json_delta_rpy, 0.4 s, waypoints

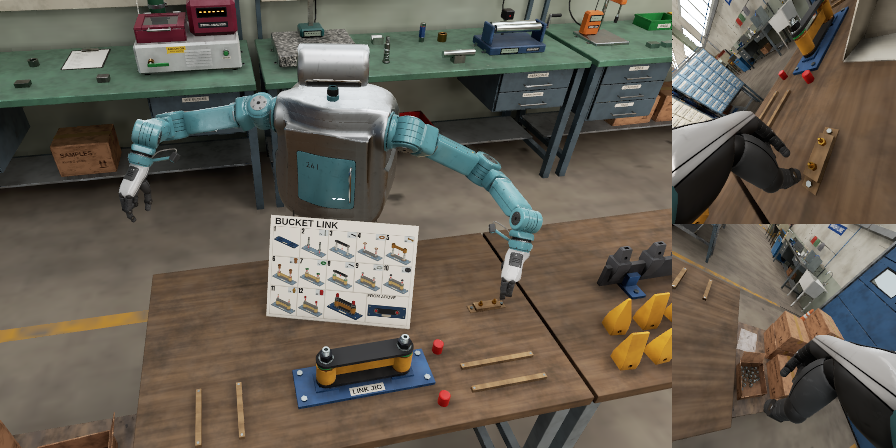R 521 -423 272, 0 0 -100, 99 -14 0, 26, tips 15 19 124, 15 75 125, 6 44 74. L 295 607 69, 0 0 -100, -100 0 0, 11, tips 15 -28 125, 15 -65 125, 6 -44 74. Base. Camera 1417 432 1118, -75 -23 -62, -31 95 2

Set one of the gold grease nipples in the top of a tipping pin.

{"right": {"position": {"x": -0.1, "y": -0.1, "z": 0.0}, "thumb": {"thumb_x": 0.0, "thumb_y": 0.4, "thumb_z": 0.0}, "index": {"index_x": 0.0, "index_y": -0.1, "index_z": 0.0}, "middle": {"middle_x": 0.0, "middle_y": 0.1, "middle_z": 0.2}}, "left": {"position": {"x": -0.7, "y": -13.6, "z": -36.9}, "rotation": {"roll": 0.2, "pitch": 0.0, "yaw": 0.7}, "thumb": {"thumb_x": 0.1, "thumb_y": -2.0, "thumb_z": 0.0}, "index": {"index_x": -0.1, "index_y": -0.3, "index_z": 0.1}, "middle": {"middle_x": -0.9, "middle_y": 0.1, "middle_z": 0.0}}, "base": {"forward": 0.0, "left": 0.1, "turn_left": 0.0}}
